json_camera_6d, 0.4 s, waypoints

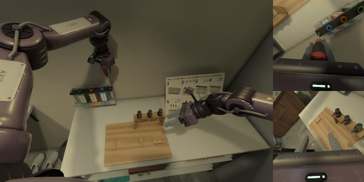R 143 132 561, -74 42 52, 40 -35 85, 56. L -174 -110 731, -1 62 78, -87 -39 29, 29. Base. Head 16 47. Camera 810, 0 -68 -73
{"right": {"position": [0.143, 0.132, 0.561], "rotation": [-0.537, -0.838, -0.093, 0.401, -0.351, 0.846], "gripper": 0.056}, "left": {"position": [-0.174, -0.110, 0.731], "rotation": [-0.485, 0.684, -0.546, -0.875, -0.385, 0.294], "gripper": 0.029}, "base": [0.000, 0.000, 0.000], "head": [0.280, 0.820]}

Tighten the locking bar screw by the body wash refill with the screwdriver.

{"right": {"position": [0.144, 0.132, 0.562], "rotation": [-0.537, -0.839, -0.092, 0.401, -0.350, 0.847], "gripper": 0.056}, "left": {"position": [-0.172, -0.111, 0.733], "rotation": [0.314, 0.751, -0.581, -0.949, 0.241, -0.201], "gripper": 0.000}, "base": [0.000, 0.000, 0.000], "head": [0.280, 0.820]}
